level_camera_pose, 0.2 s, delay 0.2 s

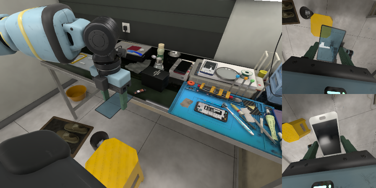R 378 311 11, -1 100 0, 83 1 -56, 73. L -87 308 315, 0 100 -1, 84 -1 -55, 66. Base. Camera 505, 0 66 75, 100 0 0
R595578253499600500583501444073 L478577329500600499584499445066 B500500500

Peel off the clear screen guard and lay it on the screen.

R594578253500600500583500444071 L478577329500600499584499445064 B522491500
